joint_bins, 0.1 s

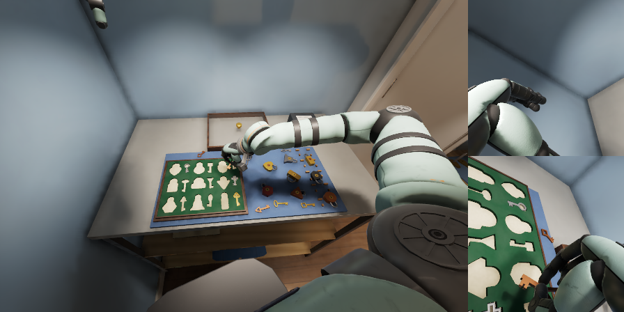R joints 64 69 -75 118 62 -57 67, 468 -181 75, 0 -1 -100, 89 46 -1, 0, tips 15 30 91, 16 43 92, 6 38 54. L joints 150 42 -102 83 132 -100 100, 479 26 515, 13 15 -98, -98 -10 -15, 81, tips 13 10 103, 18 -89 104, 3 -90 105. Torso joints 288. Base. Head -22 45. Camera 110 -33 564, 60 -27 -76, -38 -93 3

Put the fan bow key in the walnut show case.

133 124 124 124 140 138 101 1 128 129 128 128 128 128 128 128 128 128 128 128 128 128 128 128 255 128 128 128 128 128 128 128 128 128 128 128 128 128 128 128
